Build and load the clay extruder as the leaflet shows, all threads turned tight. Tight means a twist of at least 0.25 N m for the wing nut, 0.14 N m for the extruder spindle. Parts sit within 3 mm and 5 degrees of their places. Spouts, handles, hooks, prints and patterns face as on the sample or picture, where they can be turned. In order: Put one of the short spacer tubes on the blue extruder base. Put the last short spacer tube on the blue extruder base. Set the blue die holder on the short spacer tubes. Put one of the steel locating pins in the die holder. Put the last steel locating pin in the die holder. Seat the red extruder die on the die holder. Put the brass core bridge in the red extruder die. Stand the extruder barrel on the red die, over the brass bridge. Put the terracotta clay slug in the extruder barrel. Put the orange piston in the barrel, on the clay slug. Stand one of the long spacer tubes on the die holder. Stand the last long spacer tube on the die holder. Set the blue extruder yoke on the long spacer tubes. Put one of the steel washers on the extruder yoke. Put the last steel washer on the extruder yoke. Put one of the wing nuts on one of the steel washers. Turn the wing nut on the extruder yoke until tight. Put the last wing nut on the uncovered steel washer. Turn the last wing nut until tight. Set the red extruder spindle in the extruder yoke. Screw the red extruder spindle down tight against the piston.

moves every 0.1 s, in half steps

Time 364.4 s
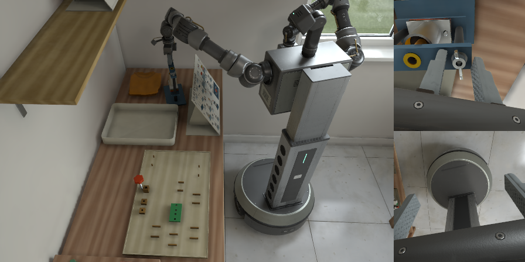C548 R626770633500600500597500523110e678671649 L454762631500600500507500600031e482681576

L500500500500500500497
L500500500500500500497
L500500500500500500497
L500500500500500500497
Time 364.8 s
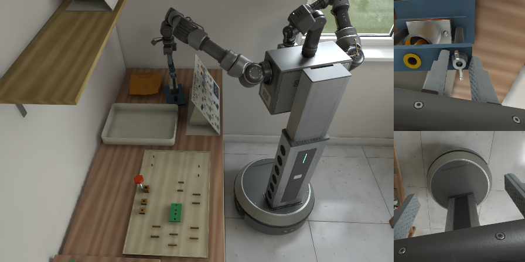C548 R626770633500600500597500523110e678671649 L454762631500600500507500600027e482681576

L500498500500500500497
L502498500500500500497
L502500500500500500497
L500500500500500500497
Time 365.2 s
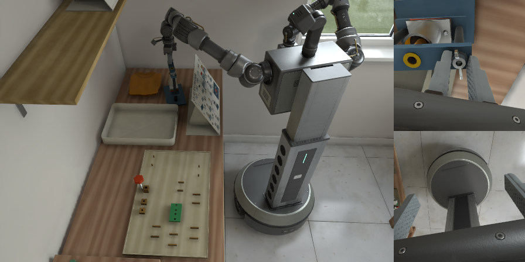C548 R626770633500600500597500523110e678671649 L454762631500600500507500600019e482681576

L500500500500500500497
L500500500500500500497
L500500500500500500497
L500500498500500500497
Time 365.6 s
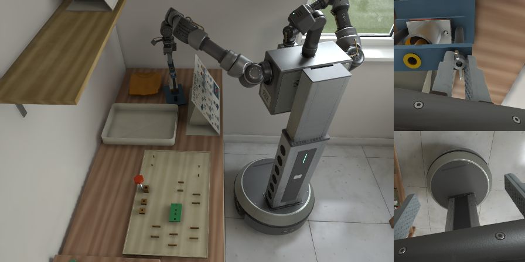C548 R626770633500600500597500523110e678671649 L454762631500600500507500600014e482681576

L500498500500500500497
hold
L500498500500500500497
L500500500500522500500
L500500500500562502500
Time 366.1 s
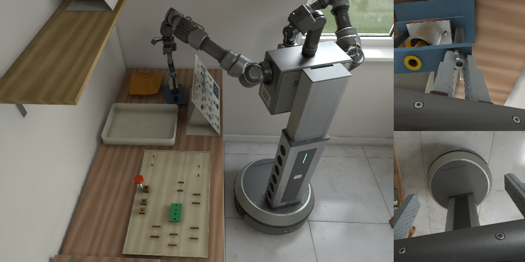C548 R626770633500600500597500523110e678671649 L454762631500600500517500598014e482680576

L500500500500594500500
L500500500500608500500
L500500500500608500500
L500500500500610500500
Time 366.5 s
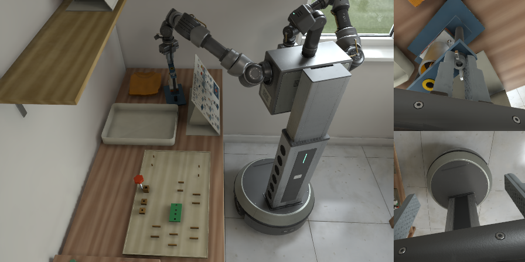C548 R626770633500600500597500523110e678671649 L454762631500600500578500562014e484676577

L500500500500608500500
L500500500500610500500
L500500500500610500500
L500500500500608500500
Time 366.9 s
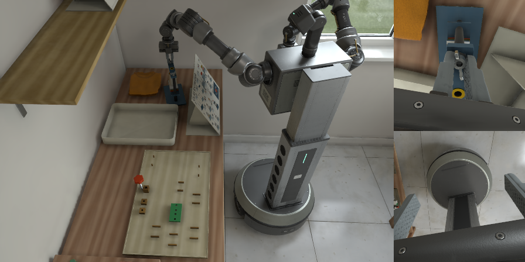C548 R626770633500600500597500523110e678671649 L454762631500600500600500491014e487672578

L500500500500610500500
L500500500500608500500e509490505
L500500500500608500500e502496500
L500500500500608500500e500498500
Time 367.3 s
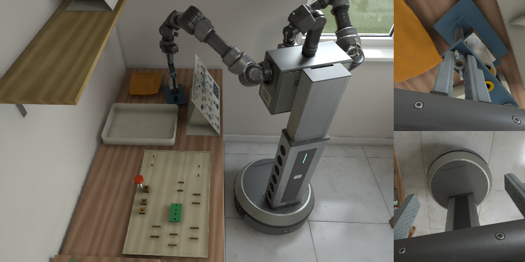C548 R626770633500600500597500523110e678671649 L454762631500600500567500426014e490670579

L500500500500608500500
L500500500500610500500
L500500500500586500500
L500500500500546502500
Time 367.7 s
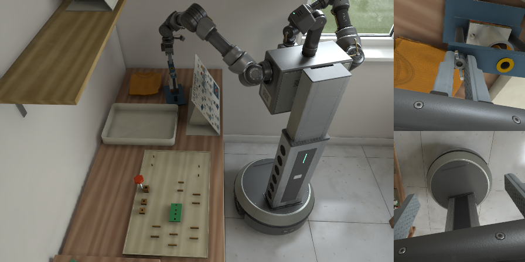C548 R626770633500600500597500523110e678670649 L454762631500600500508500400014e492668580

hold
hold
L500500500500536500500
L500500500500566500500
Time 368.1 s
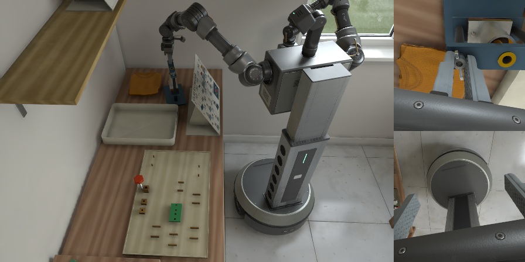C548 R626770633500600500597500523110e678670649 L454763631500600500490500401014e493667581

L500500500500558500500
hold
hold
hold
L500500500500500500532
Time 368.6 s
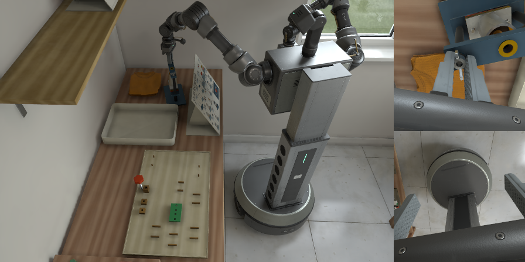C548 R626770633500600500597500523110e678670649 L454763631500600500472500404014e494666582

hold
hold
hold
hold
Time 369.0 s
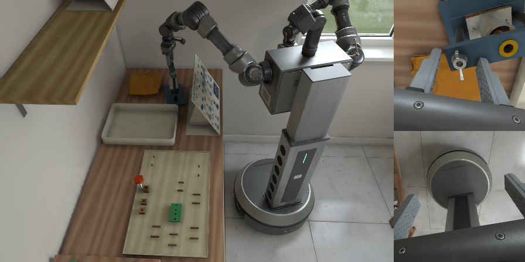C548 R626770633500600500597500523110e678670649 L454763631500600500472500404046e494666582

hold
L500498500500476500500
L500498500500434500500e485512490
L502500500500402500500
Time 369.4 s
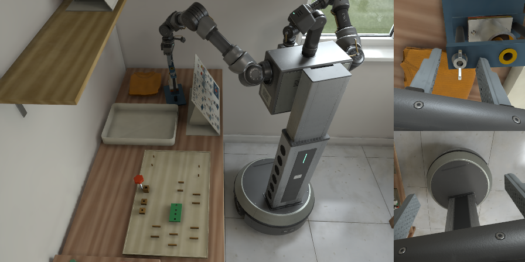C548 R626770633500600500597500523110e678671649 L454762631500600500500500400046e493667581

L500500500500388500500
L500500500500386500500
L500498500500386500500
L502500500500388500500
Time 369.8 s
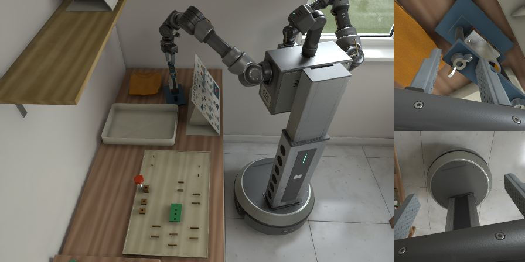C548 R626770633500600500597500523110e678671649 L454762631500600500570500429046e489670579

L500500500500386500500e479522487
L500500500500386500500
L500500498500386500500
L500500500500386500500
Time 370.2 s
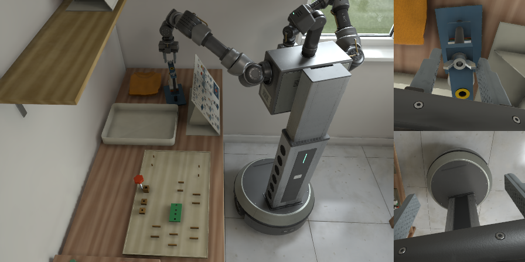C548 R626770633500600500597500523110e678671649 L454762631500600500600500500046e486674577

L502500500500386500500
L500500500500386500500
L500498500500386500500e485524494
L500500500500386500500
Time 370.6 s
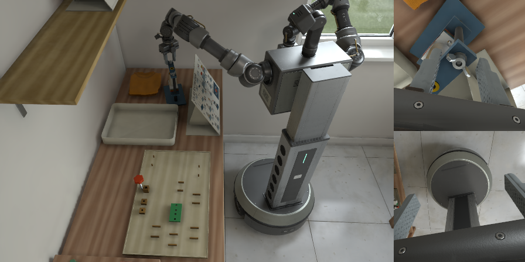C548 R626770633500600500597500523110e678671649 L454762631500600500570500571046e483678576

L500500498500388500500e492512499
L500500500500410500500
L502500500500454500500
L502500500500486500500
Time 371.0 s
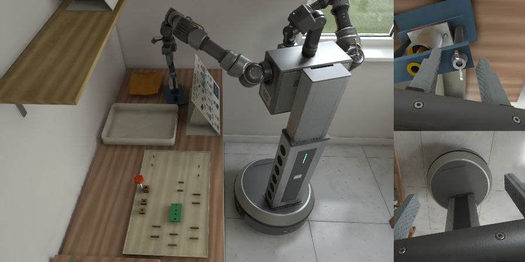C548 R626770633500600500597500523110e678671649 L454762631500600500527500596046e482680576

hold
hold
L500500500500500500497
hold
L500498500500500500497
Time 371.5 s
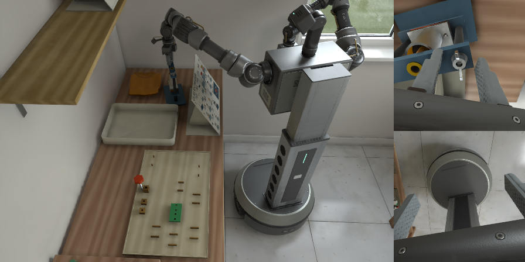C548 R626770633500600500597500523110e678671649 L454763631500600500527500596043e482680576

hold
L500500500500500500497
hold
L502500500500500500497
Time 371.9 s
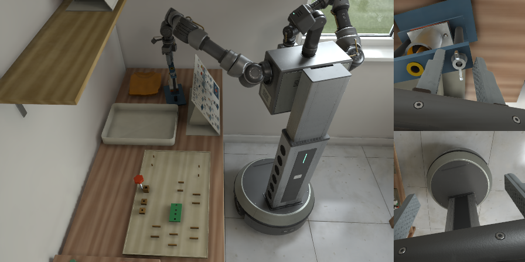C548 R626770633500600500597500523110e678671649 L454763631500600500527500596037e482680576

hold
L500498500500500500497
hold
L500500498500500500497
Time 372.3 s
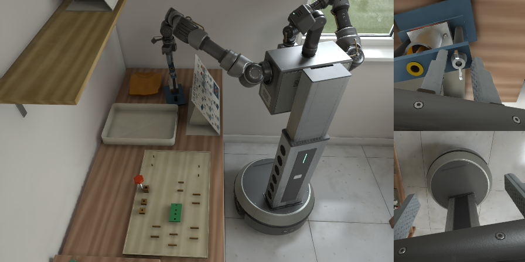C548 R626770633500600500597500523110e678671649 L454762631500600500527500596031e482680576

hold
L500500500500500500497
hold
L502500500500500502497
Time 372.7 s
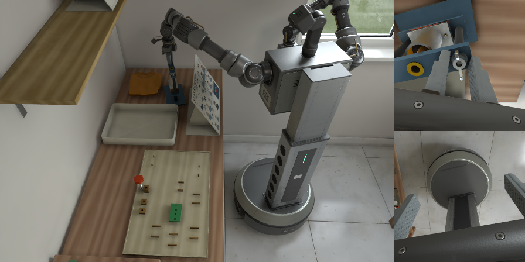C548 R626770633500600500597500523110e678671649 L454762631500600500527500596025e482680576

hold
L500498500500500500497
hold
L500500500500500500497
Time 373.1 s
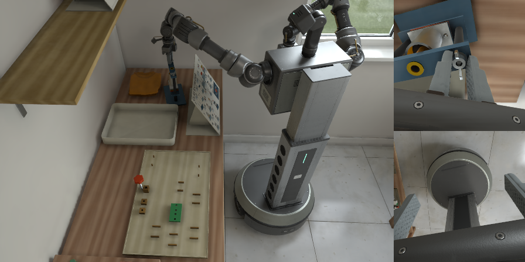C548 R626770633500600500597500523110e678671649 L454762631500600500527500596019e482680576

hold
L500500500500500500497
hold
L500498500500500500497
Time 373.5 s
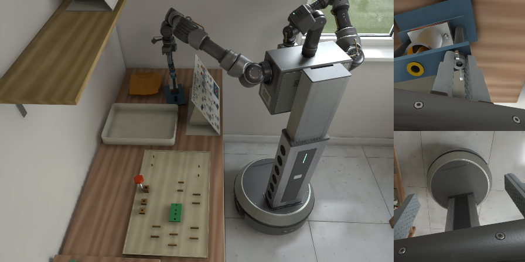C548 R626770633500600500597500523110e678671649 L454763631500600500527500596014e482680576

hold
L500498500500508500500
L500498500500546500500
L500498500500586500500
L500498500500610500500
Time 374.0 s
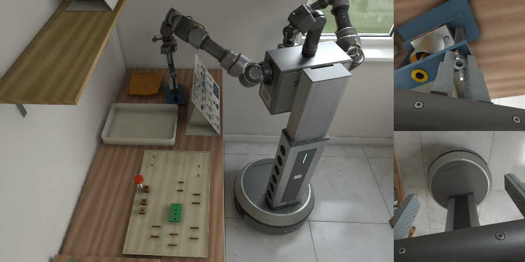C548 R626770633500600500597500523110e678671649 L454763631500600500553500585014e483679576

L500498500500616500500
L500498500500618500500
L500498500500616500500
L500500500500618500500
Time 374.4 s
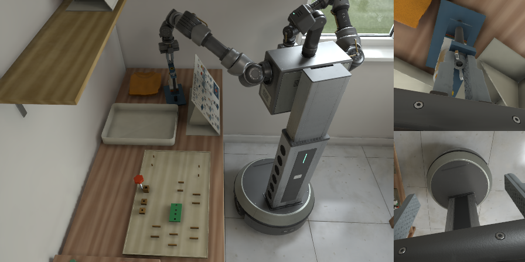C548 R626770633500600500597500523110e678671649 L454763631500600500598500520014e486674577

L500500500500616500500e513484506
L500500500500616500500
L500500500500616500500
L500498500500616502500e511486505
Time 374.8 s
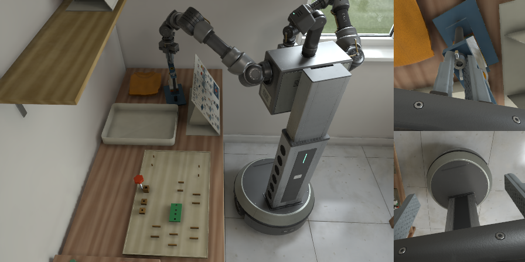C548 R626770633500600500597500523110e678671649 L454763631500600500583500444014e489670579

L500498500500616500500
L500500500500616500500
L500500500500610500500
L500498500500570500500
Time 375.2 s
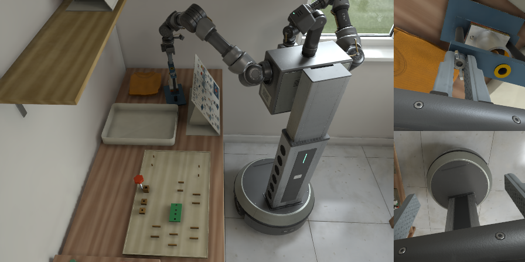C548 R626770633500600500597500523110e678670649 L454763631500600500518500402014e492668580

L500498500500530500500
hold
hold
hold
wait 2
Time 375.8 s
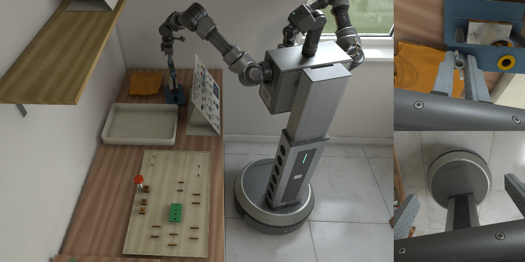C548 R626770633500600500597500523110e678670649 L454763631500600500505500400014e493667581

hold
hold
L500498500500536500500
L500498500500568500500e509494505
L500498500500560502500
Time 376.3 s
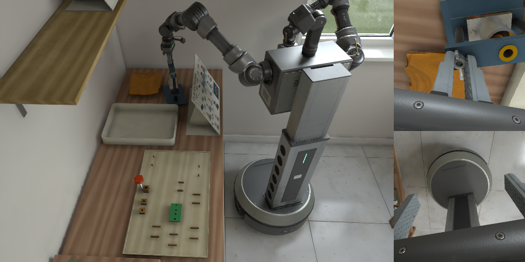C548 R626770633500600500597500523110e678670649 L454763631500600500476500403014e494666581

hold
hold
hold
L500498500500500500532
hold
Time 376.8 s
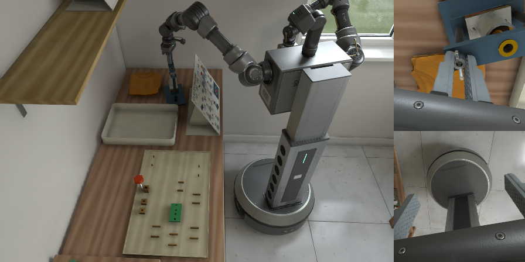C548 R626770633500600500597500523110e678670649 L454763631500600500471500404017e494666582

hold
hold
hold
hold
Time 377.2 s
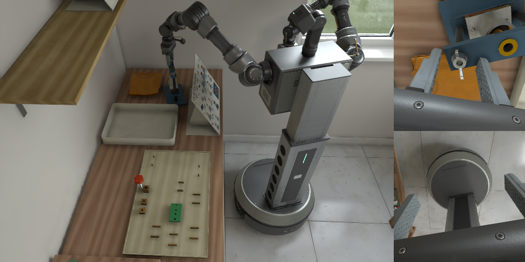C548 R626770633500600500597500523110e678670649 L454762631500600500471500404046e494666582

L500500500500476500500
L500498500500434500500
L500498500500400500500
L500500500500390500500
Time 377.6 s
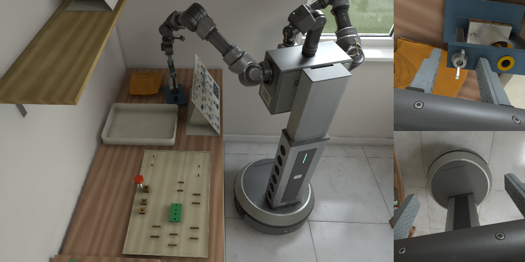C548 R626770633500600500597500523110e678671649 L454762631500600500518500402046e493667581

L500500500500386500500
L500500498500386500500e476522485
L502500500500386500500
L500500500500388500500
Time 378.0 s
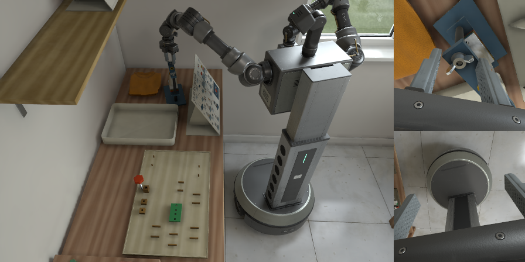C548 R626770633500600500597500523110e678671649 L454762631500600500582500443046e488671578

L500500500500386500500
L500500500500386500500
L500500500500386500500
L500500500500386500500
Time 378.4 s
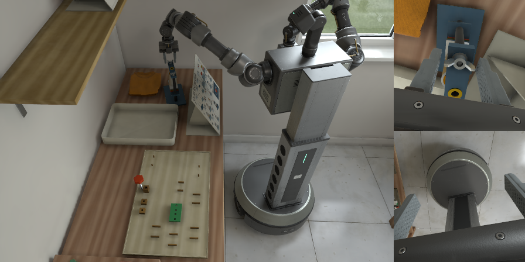C548 R626770633500600500597500523110e678671649 L453762631500600500598500519046e485675577

L502500498500388500500
L500498500500388502500
L502498500500386500500e484524496
L500500500500386500500e490518497
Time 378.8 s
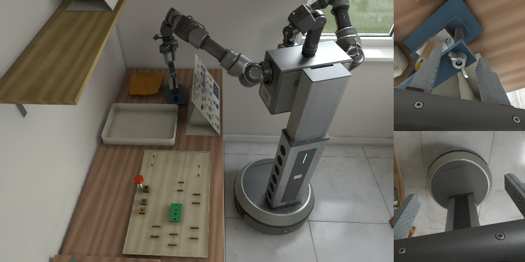C548 R626770633500600500597500523110e678670649 L454762631500600500564500577046e483679576

L500500500500410500500
L500500500500452500500
L502500500500486500500
hold
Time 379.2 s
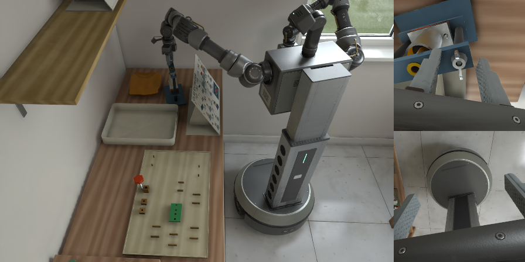C548 R626770633500600500597500523110e678671649 L454762631500600500528500596046e482680576

hold
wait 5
L500500500500500500497
hold
hold
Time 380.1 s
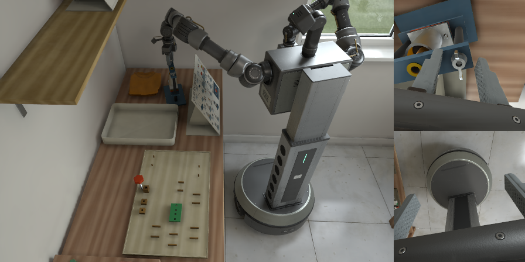C548 R626770633500600500597500523110e678671649 L454763631500600500529500596043e482680576

L500500498500500500497
hold
L500500500500500500497
hold
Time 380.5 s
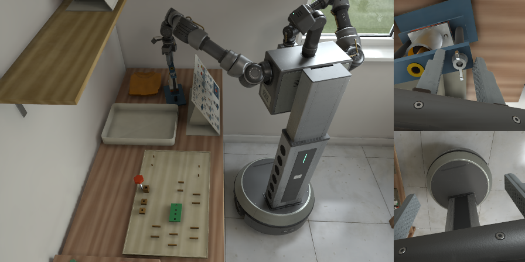C548 R626770633500600500597500523110e678671649 L453763631500600500529500596037e482680576

L502500500500500500497
hold
L500498500500500500497
L500498500
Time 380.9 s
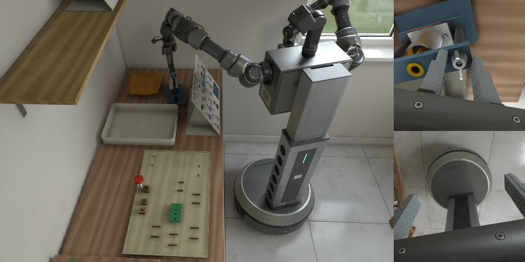C548 R626770633500600500597500523110e678671649 L454763631500600500529500596031e482680576

L500500500500500500497
hold
L500500500500500500497
hold
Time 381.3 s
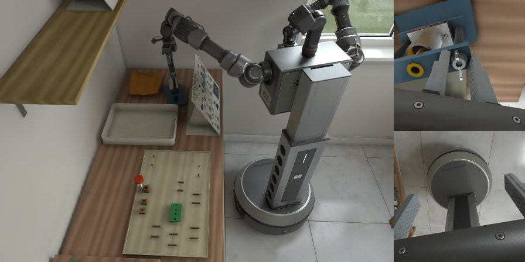C548 R626770633500600500597500523110e678671649 L454763631500600500529500596025e482680576

L500498500500500500497
hold
L502500500500500500497
hold
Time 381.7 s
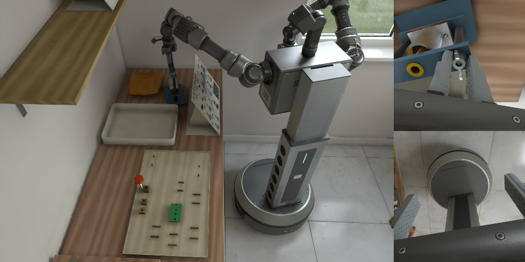C548 R626770633500600500597500523110e678671649 L454763631500600500529500596019e482680576

L500500498500500500497
hold
L500498500500500500497
hold
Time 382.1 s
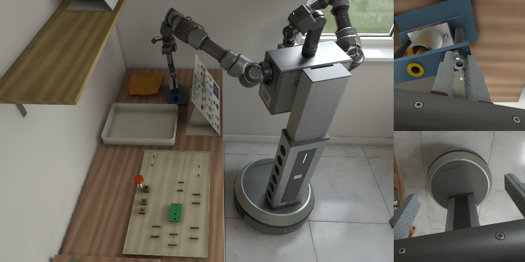C548 R626770633500600500597500523110e678671649 L454763631500600500528500596014e482680576

L500500500500500500497
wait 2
L500500500500524500500
L500500500500566500500
L500500500500600500500
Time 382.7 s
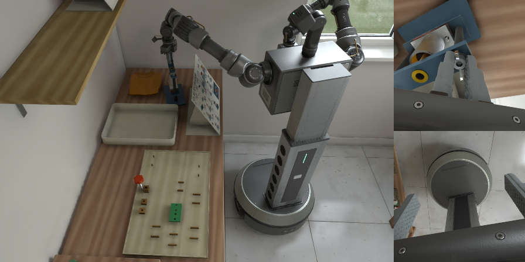C548 R626770633500600500597500523110e678671649 L454763631500600500554500584014e483679576

L500500500500614500500
L500500500500616500500
L500500500500616500500
L500500500500616500500
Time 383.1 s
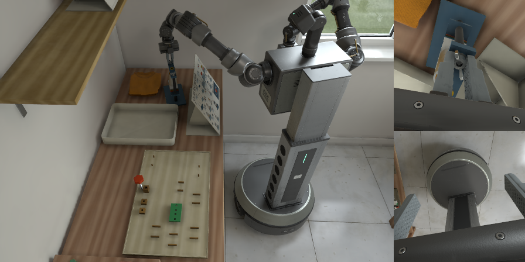C548 R626770633500600500597500523110e678671649 L454763631500600500598500520014e486675577

L500500500500616500500
L500500500500616500500
L500500500500616500500e514482504
L500500500500618500500e508490501
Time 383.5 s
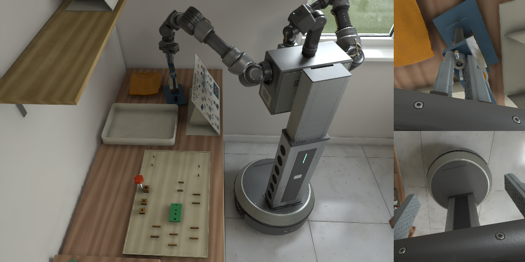C548 R626770633500600500597500523110e678671649 L454763631500600500582500443014e489670579

L500500500500616500500
L500500500500616500500
L500500500500616500500e517484508
L500500500500592500500
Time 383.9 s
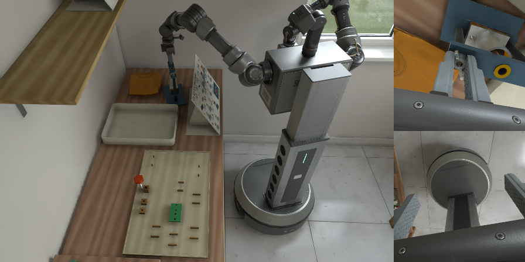C548 R626770633500600500597500523110e678670649 L454763631500600500518500402014e492668580

L500500500500550500500
hold
hold
hold
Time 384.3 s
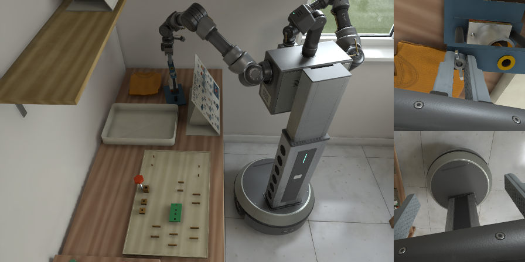C548 R626770633500600500597500523110e678670649 L454763631500600500505500400014e493667581

L500500500500536500500
L500500500500566500500
L500500500500556500500
L500500500500526500500
